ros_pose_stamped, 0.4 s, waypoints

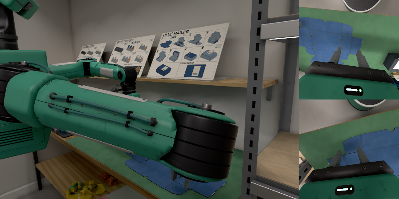R 520 -287 42, -1 8 -100, -15 99 8, 50. L 507 40 209, 2 -7 -100, -11 99 -7, 50. Base. Camera 73 -781 473, 54 82 -19, 83 -56 -3
right_pose: {position: {x: 0.5204, y: -0.2874, z: 0.0416}, orientation: {x: 0.076, y: -0.996, z: -0.041, w: 0.001}}
right_gripper: {position: 0.0499}
left_pose: {position: {x: 0.5070, y: 0.0399, z: 0.2093}, orientation: {x: -0.057, y: 0.998, z: -0.035, w: 0.007}}
left_gripper: {position: 0.0497}
base: {forward: 0.0000, left: 0.0000, turn_left: 0.000}

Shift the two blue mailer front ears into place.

right_pose: {position: {x: 0.5208, y: -0.2876, z: 0.0415}, orientation: {x: 0.076, y: -0.996, z: -0.041, w: 0.001}}
left_pose: {position: {x: 0.4749, y: 0.0181, z: 0.0678}, orientation: {x: -0.070, y: 0.996, z: -0.046, w: 0.007}}
base: {forward: 0.0000, left: 0.0001, turn_left: 0.000}
